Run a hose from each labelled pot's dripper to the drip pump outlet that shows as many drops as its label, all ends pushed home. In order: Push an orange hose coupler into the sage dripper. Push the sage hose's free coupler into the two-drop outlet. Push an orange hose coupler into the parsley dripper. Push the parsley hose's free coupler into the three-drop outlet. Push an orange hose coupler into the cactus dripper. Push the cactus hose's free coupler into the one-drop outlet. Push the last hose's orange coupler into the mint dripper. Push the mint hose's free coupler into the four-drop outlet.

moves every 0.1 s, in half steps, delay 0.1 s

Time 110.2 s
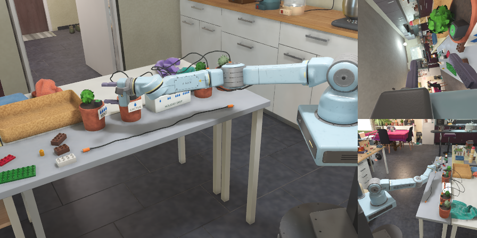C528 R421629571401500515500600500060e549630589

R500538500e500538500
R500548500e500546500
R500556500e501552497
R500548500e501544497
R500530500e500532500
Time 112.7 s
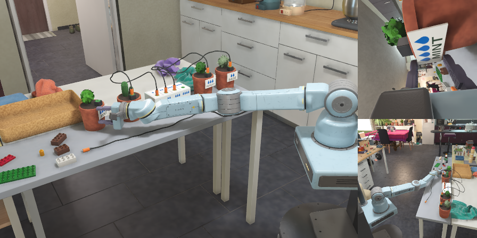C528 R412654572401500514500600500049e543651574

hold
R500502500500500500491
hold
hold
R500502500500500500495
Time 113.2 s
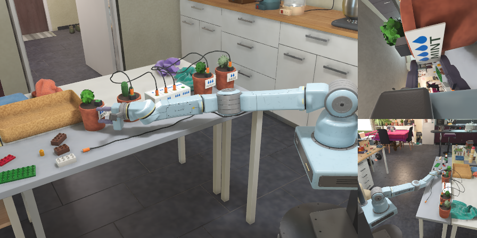C528 R412655572401500514500600500042e543652574

hold
hold
hold
hold
R506500498
R513500494
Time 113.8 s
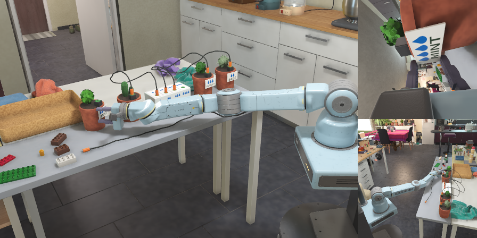C528 R412655572401500514500600500042e543652574

R518500488
R522498483
R524498481
R522500483
R520500484
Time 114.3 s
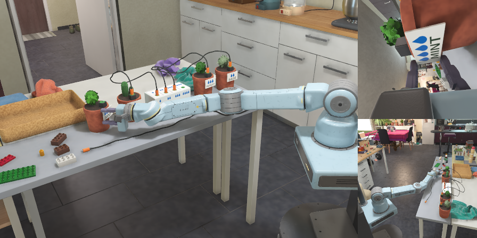C528 R417655568401500515500600500042e546654583

R519500485
R514502488
R510502493
hold
hold
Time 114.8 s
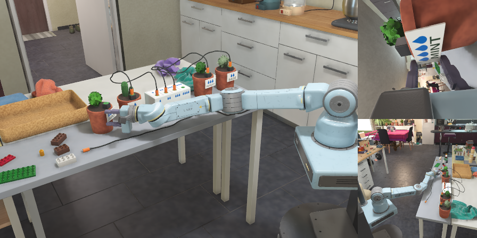C528 R421655565401500514500600500042e548656587

hold
R500500500500500500518
R502498499
R509496499
R519492499e511512519
R529492497
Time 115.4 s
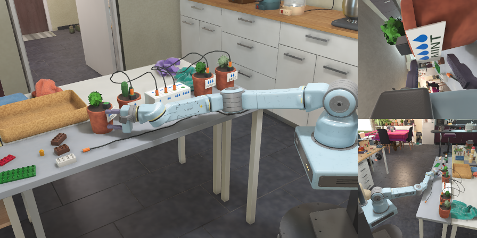C528 R422655565401500514500600500060e549656588

R534492496
R524494496
hold
hold
hold
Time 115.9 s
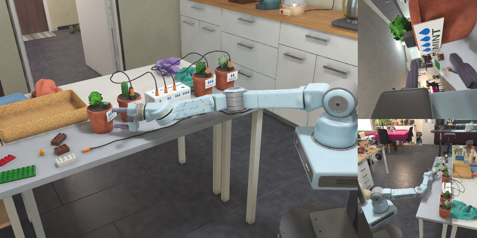C528 R428653564401500514500600500060e552659594

hold
R500492500e500492500
R500478500e500476500
R501462502e500462500
R501452502e500454500
R500444500e498448501
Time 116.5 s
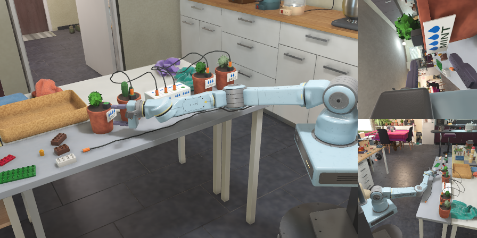C528 R428648564401500514500600500060e552654594

R500450500e498452501
R500458500e500458500
R500462500e500460500
R500460500e500460500
R500460500e500460500
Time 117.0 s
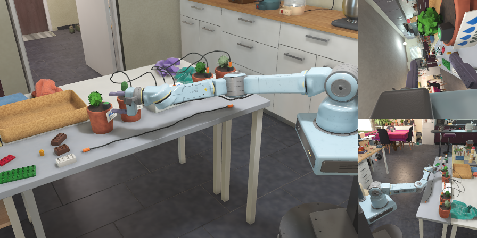C528 R428635564401500514500600500060e552641594

R500468500e501466497
R500482500e501478497
hold
hold
hold
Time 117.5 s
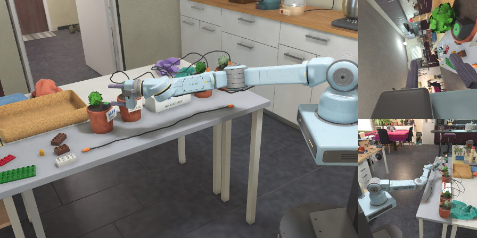C528 R428628565401500514500600500060e552634594

hold
hold
Re497488502
Re497472507
Re496460508
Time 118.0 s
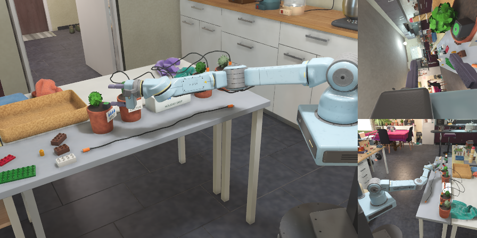C528 R428628564401500514500600500060e552633594

Re498454508
R499500498e494452502
Re494454499
Re496454498
Re495454496
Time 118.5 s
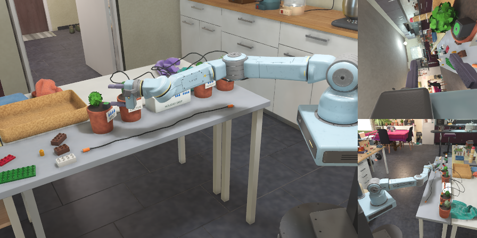C528 R428628564401499514499600500060e551621595

R500500500
hold
hold
hold
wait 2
R503504501495502496462
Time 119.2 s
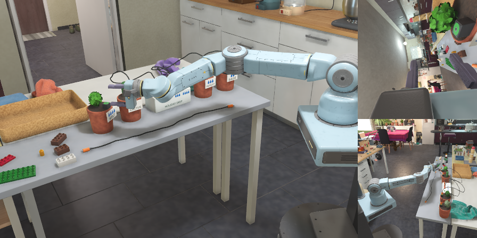C528 R428628564401500514500600500060e550615595

R504508499490502492500
R504510499483504490500
R504514499478506486500
R508518497473506482500
R509520496470508481500
